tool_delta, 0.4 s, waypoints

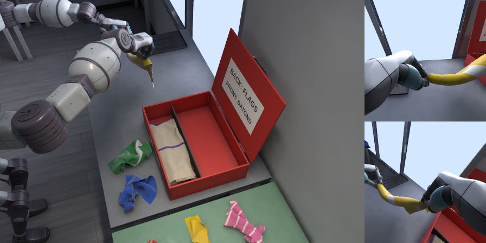R -179 912 1105, -4 96 27, 74 -16 65, 0, tips 17 57 150, 29 64 154, 6 66 153. L -290 1059 1374, 38 84 -38, -85 15 -50, 0, tips 21 -52 153, 29 -66 156, 6 -59 154. Base. Camera 1254, 0 78 63, 100 0 0

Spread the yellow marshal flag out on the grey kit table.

R490499531497508518500t508520491i500482492m501492497 L493478469493483508500t504468486i499523489m501508495 B500500500
